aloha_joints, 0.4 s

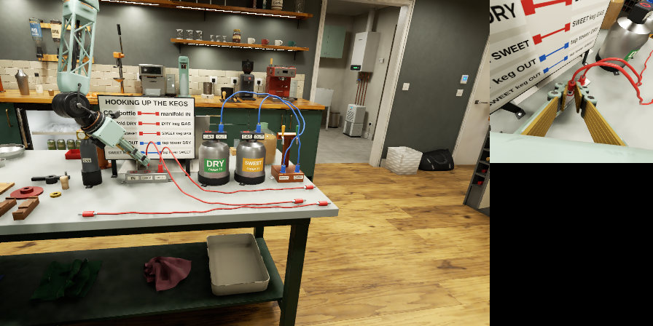R joints -66 57 140 20 -61 8, 408 587 105, 54 46 -71, 65 -76 0, 17. Torso joints 225. Camera 613 -580 497, 18 93 -33, 98 -18 5
[-1.144, 0.997, 2.442, 0.349, -1.058, 0.145, 0.10, 0.225]

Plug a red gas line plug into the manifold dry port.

[-1.147, 1.042, 2.440, 0.345, -1.125, 0.153, 0.00, 0.225]
